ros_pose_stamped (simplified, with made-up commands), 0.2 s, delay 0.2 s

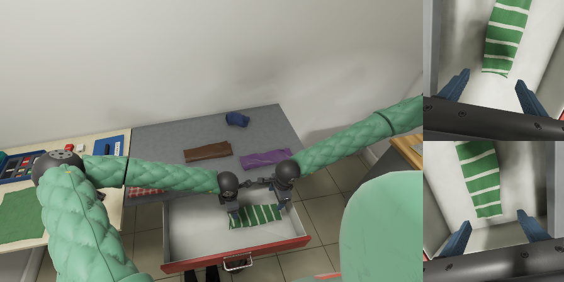R 495 -175 754, 1 7 -100, 99 -12 0, 81. L 516 12 754, -1 -11 -99, -99 12 0, 81. Base. Camera 145 148 1645, 64 -13 -75, -28 -96 -7
right_pose: {position: {x: 0.4945, y: -0.1753, z: 0.7543}, orientation: {x: -0.748, y: -0.663, z: -0.027, w: 0.021}}
right_gripper: {position: 0.0814}
left_pose: {position: {x: 0.5158, y: 0.0122, z: 0.7538}, orientation: {x: 0.662, y: -0.747, z: 0.039, w: 0.041}}
left_gripper: {position: 0.0813}
base: {forward: 0.0000, left: 0.0000, turn_left: 0.000}

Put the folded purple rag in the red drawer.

right_pose: {position: {x: 0.4956, y: -0.1812, z: 0.7955}, orientation: {x: -0.748, y: -0.662, z: -0.030, w: 0.025}}
right_gripper: {position: 0.0874}
left_pose: {position: {x: 0.5177, y: 0.0059, z: 0.7956}, orientation: {x: 0.660, y: -0.749, z: 0.040, w: 0.046}}
left_gripper: {position: 0.0873}
base: {forward: 0.0000, left: 0.0001, turn_left: 0.000}
